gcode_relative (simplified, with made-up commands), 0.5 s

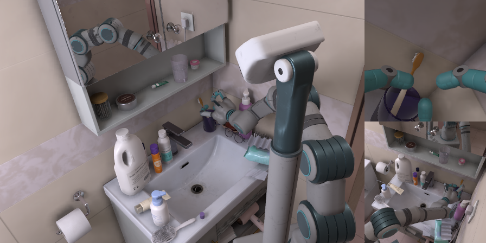R 833 86 161, 95 25 -19, 27 -96 5, 36, tips 0 -28 161, 24 14 162, -24 14 162. Camera -426 409 1025, 80 -11 -59, -21 -97 -10

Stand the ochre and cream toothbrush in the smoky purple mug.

G91 G1 X-81.3 Y8.3 Z37.7 A-1.6 B7.1 C-0.1 S74.7
M100 (thumb) 0.0 -14.0 15.0
M100 (index) 9.0 5.7 11.4
M100 (middle) -9.0 5.7 11.1
